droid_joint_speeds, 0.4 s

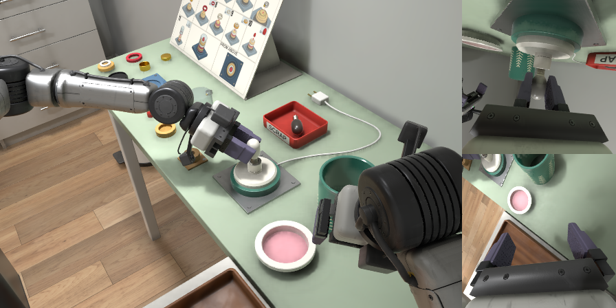R joints 58 30 -41 121 -107 101 30, 470 -93 205, 23 42 -88, 70 -70 -16, 94. L joints 55 67 -70 112 93 -25 -23, 533 244 86, 52 -70 -50, 80 60 0, 25. Torso joints 332. Base. Camera 184 -305 635, 37 66 -65, 83 -55 -9

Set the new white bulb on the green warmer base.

[0.00, 0.00, 0.00, 0.00, 0.00, 0.00, 0.00, 0.00, -0.01, 0.01, 0.00, 0.00, 0.02, 0.00, -0.02, 0.61, 0.000, 0.000, 0.000, 0.000]
